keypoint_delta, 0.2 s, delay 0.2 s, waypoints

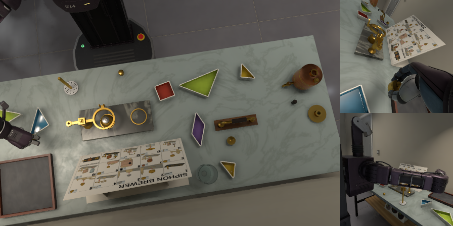R -519 1148 111, 0 100 0, 88 0 -48, 19, tips 13 24 104, 20 55 105, 5 57 104, -9 36 47, -18 35 43. Base. Camera 1266, 0 98 18, 100 0 0

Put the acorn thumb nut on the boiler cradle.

R587472530512500486492500515t502518494i499492498m500492497r500500500l501499500 B500499500
